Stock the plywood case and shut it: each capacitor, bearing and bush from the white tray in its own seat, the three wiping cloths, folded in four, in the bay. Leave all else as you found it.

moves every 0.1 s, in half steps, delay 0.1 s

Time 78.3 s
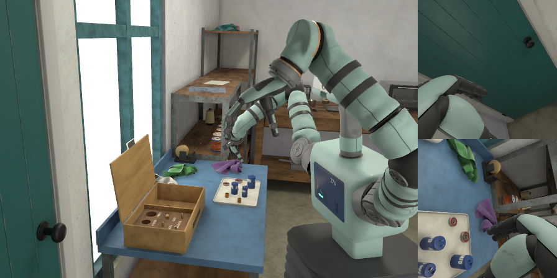C516 R539639645535593513463501593080t513491604i518587605m503588605e594555630 L525547425500600500598500519081t513510603i518411604m503410605e597552402

R525538511490490522500t500507501i500496500m500496500
R527540513489490525500t500504500m500495500
R527540513489490525500t500501498i500500498m500494499
R527542513489490525500t500506499i500496498m500490500
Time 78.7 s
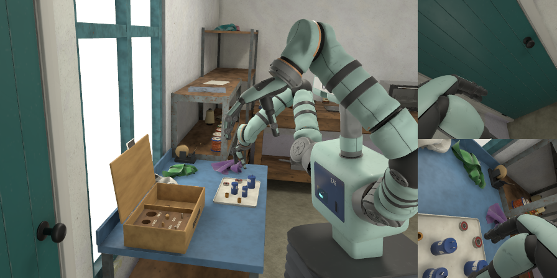C516 R544648648518598508456501590069t513500606i518580607m503582605e602554629 L526547425500600500598500519081t513510603i518411604m503410605e597552402

R525542513491490524500m500488500e532512506
R522544510492490520500t500505498i500492499m500495500
R520546508493492516500t500502499i500495500m500495500
R518544507496496509500t500504500i500494500m500495500
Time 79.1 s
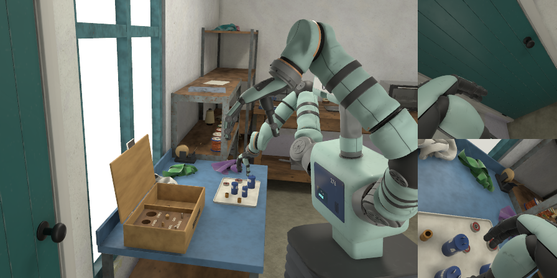C516 R548659650502600501450500587053t513507604i518572605m504573605e606558631 L525547425500600500598500519081t513510603i518411604m503410605e597552402

R513540504497498505500t500507500i500496500m500497500
R507530503t501520498i500488499m500494499
R504520501500500502500t500501500i500499500m500499500
Rt500497500i500501500m500499500
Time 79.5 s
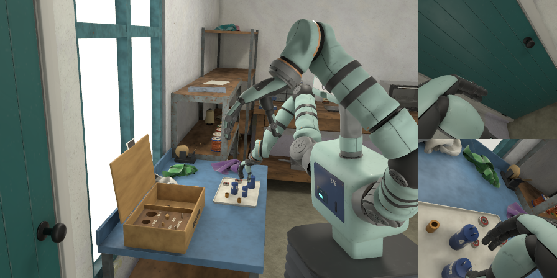C516 R549666651500600500449500586034t513519604i517563605m504567605e604562635 L525547425500600500598500519081t513510603i518411604m503410605e597552402

R504500499
hold
R502496500
hold
R502504500
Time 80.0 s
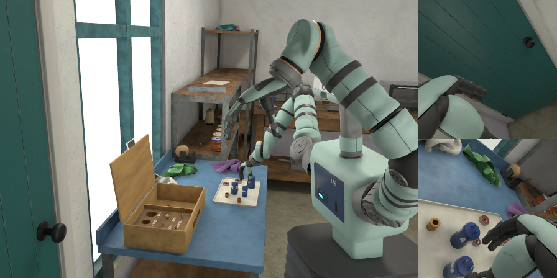C516 R549667650500600500449500586044t513511604i518567605m504568605e604562635 L525547425500600500598500519081t513510603i518411604m503410605e597552402

R502514500t500501500
R502522500i500499500m500499500
R502528498i500498500m500498500
R502530498t500505500i500497500
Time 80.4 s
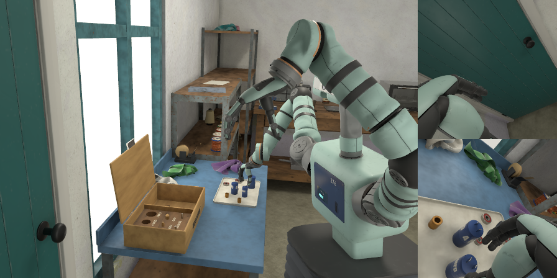C516 R550671650500600500449500586043t513512604i518567605m504567605e601566637 L525547425500600500598500519081t513510603i518411604m503410605e597552402

R502528498t500501500i500499500
R502520498t500504500i500498500m500499500
R502512498t500499500i500501500
hold
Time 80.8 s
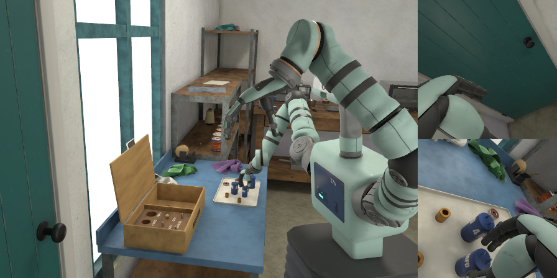C516 R549677650500600500449500586038t513514604i517565605m504566605e597569639 L525547425500600500598500519081t513510603i518411604m503410605e597552402

R502498500i500501500
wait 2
Rt500505500i500495500m500495500
hold
Rm500495500
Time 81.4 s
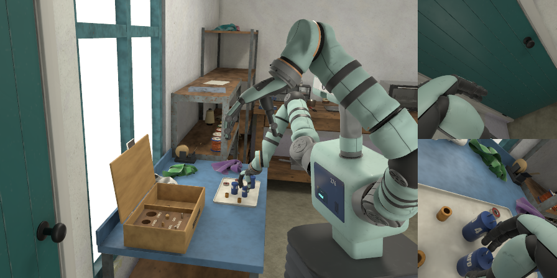C516 R549677650500600500449500586036t513515604i517564605m504563605e597569640 L525547425500600500598500519081t513510603i518411604m503410605e597552402

Rt500504500i500495500m500495500
Rt500504500m500495500
Ri500496500m500495500
Rt500504500i500495500m500495500
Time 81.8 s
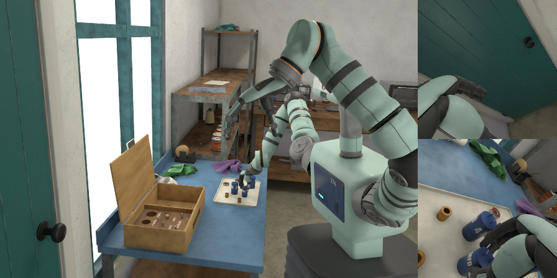C516 R549677650500600500449500586025t513520604i517558605m504557605e597569640 L525547425500600500598500519081t513510603i518411604m503410605e597552402

Rt500499500m499500500
Ri500495500m500501500
Rt500505499i500498499m500498499
Rt501512498i500496499m500496499
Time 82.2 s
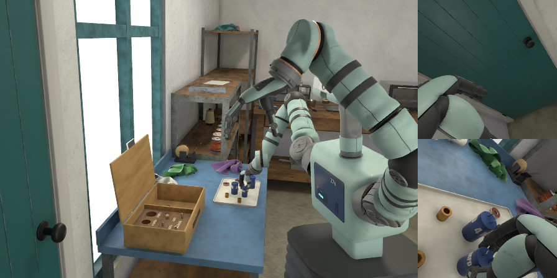C516 R549677650500600500449500586024t513519605i518555606m503556605e597569640 L525547425500600500598500519081t513510603i518411604m503410605e597552402

Rm500496499
Rt500509498
Rt500509498i500494498
Rt500510498i500493498m500495499
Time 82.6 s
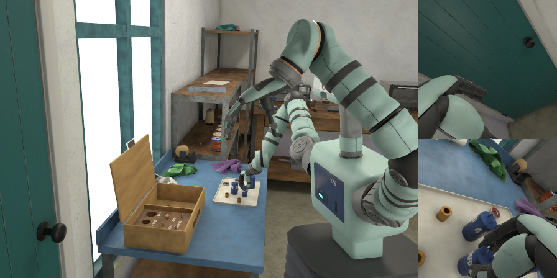C516 R549677650500600500449500586021t513522604i518555605m503555605e597569640 L525547425500600500598500519081t513510603i518411604m503410605e597552402

Rt501510497
Rt501511497
R502486500i499494498m501496498
R502464500
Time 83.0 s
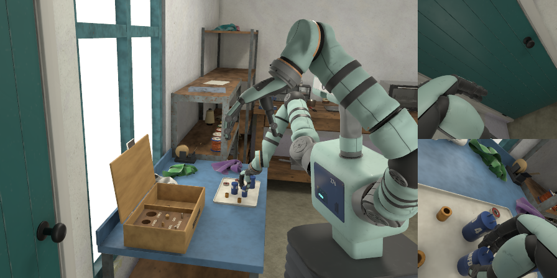C516 R549676650500600500449500586020t513522604i518555605m503555606e598569639 L525547425500600500598500519081t513510603i518411604m503410605e597552402

R500440498500498498500
R494418499
R485412497500498500500
R478420490500494500500t501512497i500493498m500495498e528462468
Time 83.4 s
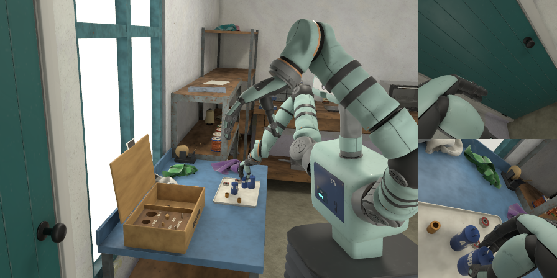C516 R547661650501600500448500585021t513522604i518555605m504555605e606559632 L526547425500600500598500519081t513510603i518411604m503410605e597552402

R465438478500486500500t501514496i500492498
R452462463500478502500t501515496i500491497m500494498 L502498500
R442478452500472502500
R437484449500468500500
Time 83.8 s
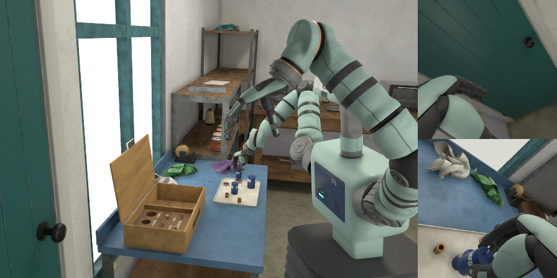C516 R537651642500600501436500577020t513522604i518554605m503555605e606556630 L525547424500600500598500519081t513510603i518411604m503410605e597552402

R439486447500466500500
R438486445498466502500
R438484445498468502500
R438484445500468500500
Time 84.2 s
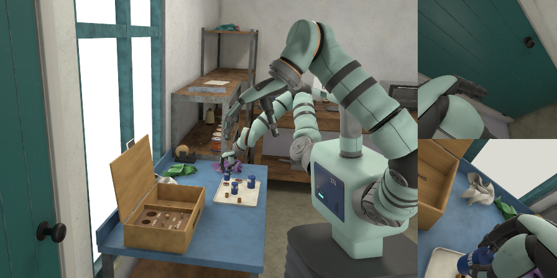C516 R523649631501600501419500558020t513522604i518554605m503555605e599560634 L525547425500600500598500519081t513510603i518411604m503410605e597552402

R438486443500468500500
R438488443498470502500
R439490441498470502500
R440494434500472502500
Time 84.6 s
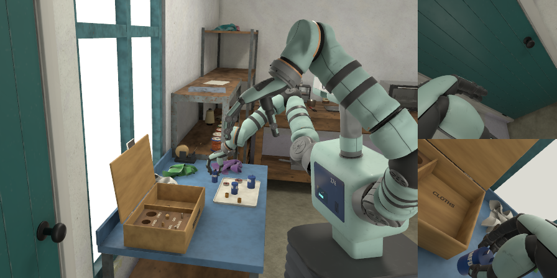C516 R509647618501600501407500537020t513522604i518554605m503555605e590567638 L525547425500600500598500519081t513510603i518411604m503410605e597552402

R440496432500472502500
R439496430498472500500
R439496429498474500500
R439496430500474502500
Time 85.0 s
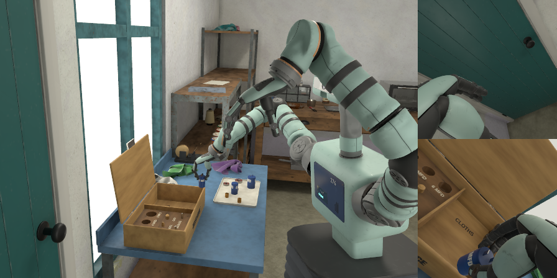C516 R495647602501600500402501518020t513522604i518554605m503555605e575581641 L525547425500600500598500519081t513510603i518411604m503410605e597552402

R439496430500474502500
R441496430498474502500e427560482
R441496430500474502500e427552474
R441496428500474502500
